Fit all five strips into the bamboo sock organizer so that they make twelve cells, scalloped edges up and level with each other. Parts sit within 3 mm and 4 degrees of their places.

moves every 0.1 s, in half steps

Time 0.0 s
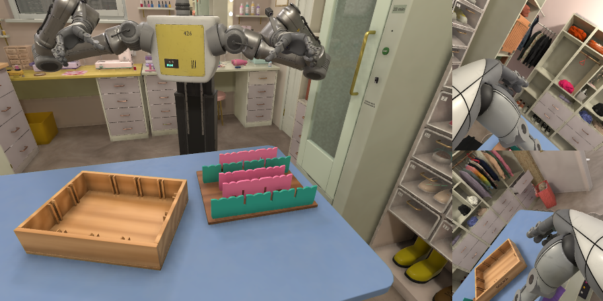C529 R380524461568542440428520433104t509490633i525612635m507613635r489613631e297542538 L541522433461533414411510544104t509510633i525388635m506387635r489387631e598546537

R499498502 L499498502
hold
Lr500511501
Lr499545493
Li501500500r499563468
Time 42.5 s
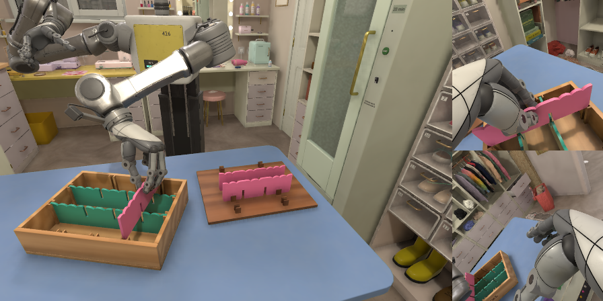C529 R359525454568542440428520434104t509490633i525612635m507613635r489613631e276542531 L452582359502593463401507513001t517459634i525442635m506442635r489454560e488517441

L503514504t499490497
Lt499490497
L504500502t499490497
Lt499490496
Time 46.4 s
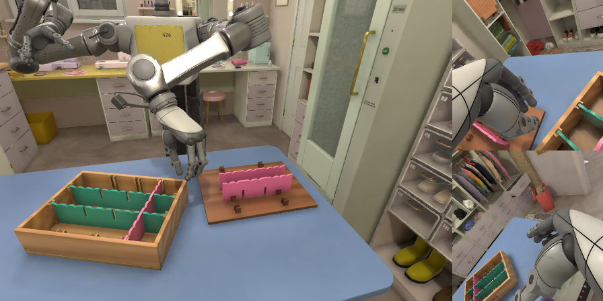C529 R359525454568542440428520434104t509490633i525612635m507613635r489613631e276542531 L474577367500599489413506550014t516465634i525434636m506435635r489457571e514505446

L582496528530544483500e561476526
L581500530527546480500e554478526
L579502529525544479500e550484526
L579508530525544476500e545488526
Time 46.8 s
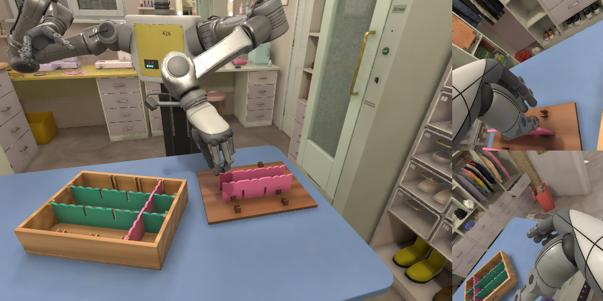C529 R359525454568542440428520433104t509490633i525612635m507613635r489613631e277542531 L493577374516598508438504578014t516465634i525434636m506435635r489457571e527500452

L577508530523544475500
L574512531519544474500
L574518531517544473500
L570524529514536476500
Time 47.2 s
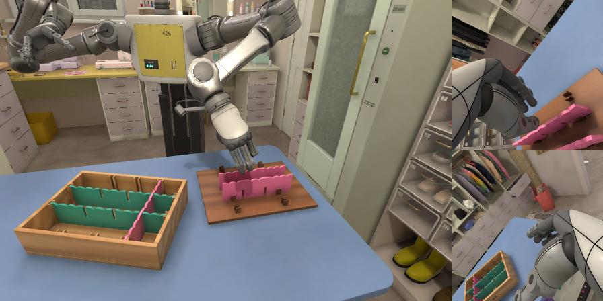C529 R359525454568542440428520433104t509490633i525612635m507613635r489613631e277542531 L508579379536593513463502593014t516465634i525434636m506435635r489457571e537499459

L562530527509528482500
L542530518503516488500
L522524510e504508502
L506514505
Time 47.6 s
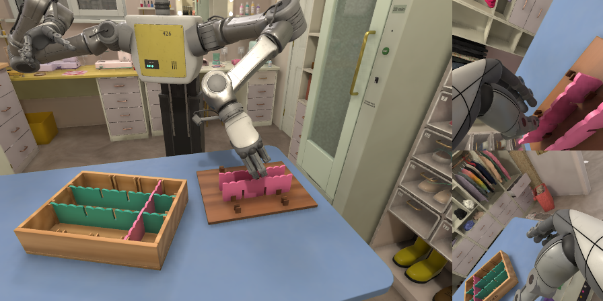C529 R360525454568542440428520434104t509490633i525612635m507613635r489613631e277542531 L518586383546588511476501597014t516465634i525434636m506435635r489457571e542500462

L501504503500500500500
hold
hold
hold
L499512502
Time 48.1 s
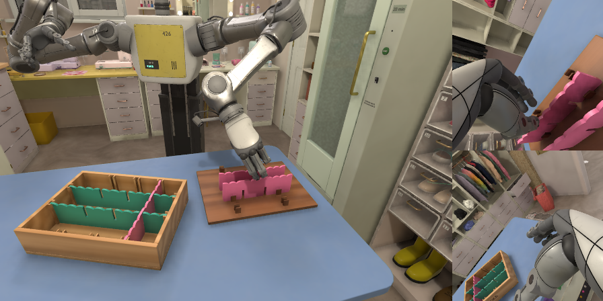C529 R360525454568542440428520434104t509490633i525612635m507613635r489613631e277542531 L518586383546588511476500597014t516465634i525434636m506435635r489457571e542501462

L498526504
L498534504501500503500
L498534504
L501528503
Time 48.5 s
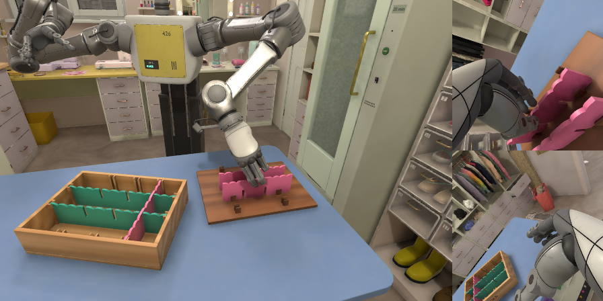C529 R359525454568542440428520434104t509490633i525612635m507613635r489613631e277542531 L517593383545588512476500597014t516465634i525434636m506435635r489457571e542504461

L501518503
L501510503
hold
hold
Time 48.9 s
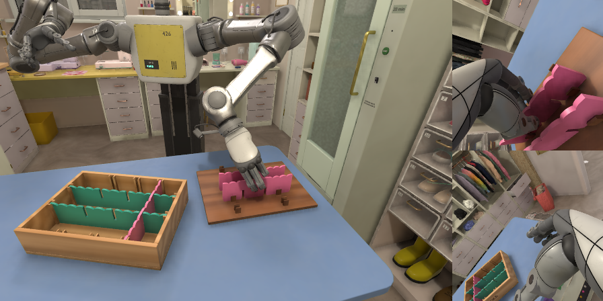C529 R359525454568542440428520434104t509490633i525612635m507613635r489613631e277542531 L517596383545589511476500597014t516465634i525434636m506435635r489457571e541506461

hold
Lt500497500i500504500m500503500
Lt501496500i500505500m500505500
Li500506500
Lt501496500i500506500m500505500
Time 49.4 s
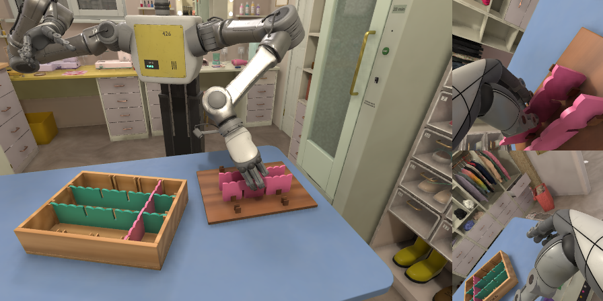C529 R359525454568542440428520434104t509490633i525612635m507613635r489613631e277542531 L517596383545589511476500597005t517461634i525440636m506439635r489457571e541506461

Li500506500m500505500
Lt501497500m500505500
Li500502499m500501499
Lt501492497i499503498m500501498r500500498
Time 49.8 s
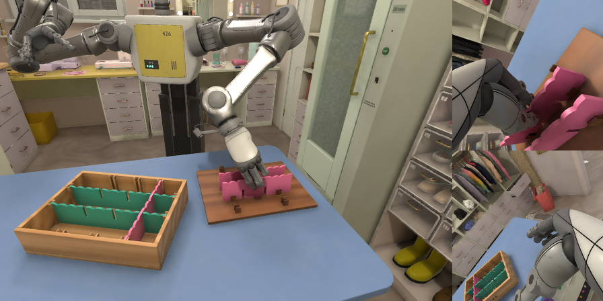C529 R359525454568542440428520434104t509490633i525612635m507613635r489613631e277542531 L517596383545589511476500597002t517461635i526442636m506442635r489457571e541506461

Lt501488495i499505497m500503497r500500497
Lt501489496r500500497
L499490502t501490497i498507498m500505498r500500497
L499476502t501490497r500500497
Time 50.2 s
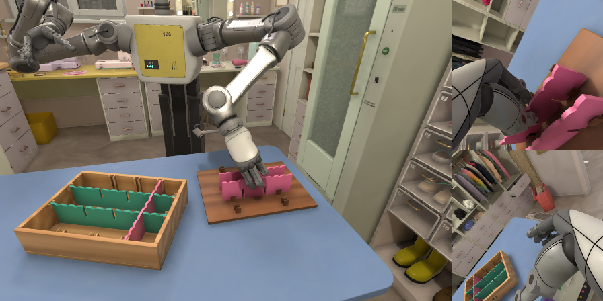C529 R360525454568542440428520434104t509490633i525612635m507613635r489613631e277542531 L517595383545589511476500597001t517459634i526442636m507442635r489457567e541506461

L501458503t501490497r500500497e500474504
L501442503t501490497r500499497
L501430503
L499424502t501490497r500499497
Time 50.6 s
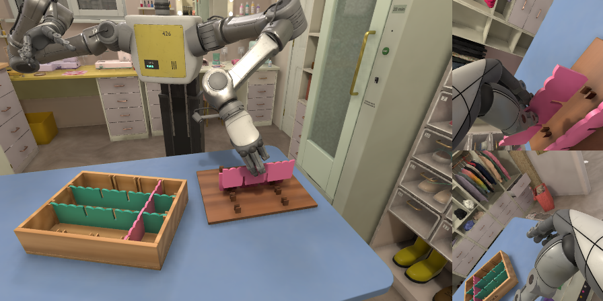C529 R359525454568542440428520434104t509490633i525612635m507613635r489613631e277542531 L517583383545589511476500597001t517459634i525443636m507442635r489456564e543500463

L501434503
L499452502
L499474502t501489497r500499498
hold
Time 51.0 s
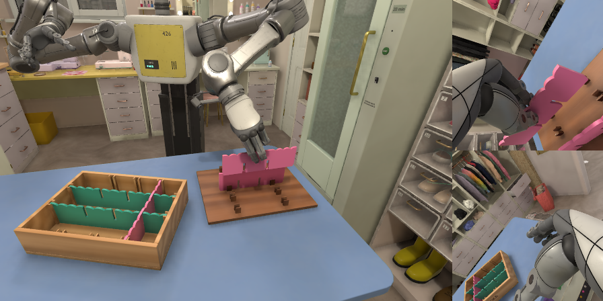C529 R359525454568542440428520434104t509490633i525612635m507613635r489613631e277542531 L517574383545589511476500597001t517459634i525442636m507442635r489455561e544495465

hold
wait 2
L501498503
L503498504
hold
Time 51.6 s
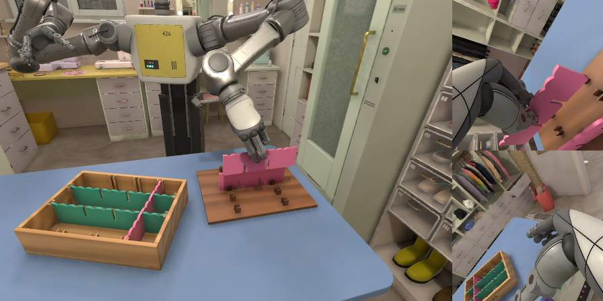C529 R359525454568542440428520434104t509490633i525612635m507613635r489613631e277542531 L518575383545589511476500597001t517459634i525442636m507442635r489454560e544495465

hold
hold
L483494499498502499500
L465490495498508499500e477494483
L442488488500524500500
